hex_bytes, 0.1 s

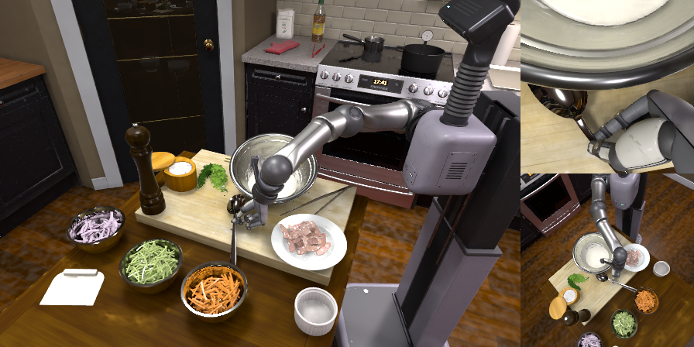R -56 643 666, -84 53 -7, 53 85 9, 0, tips 13 34 104, 15 44 105, 5 37 53, -8 36 47. Camera 1613, 1 59 81, 100 -1 0

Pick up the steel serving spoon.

7EF7F47F98017CA7DDFFF80D80F7FF800800800800800800800800800
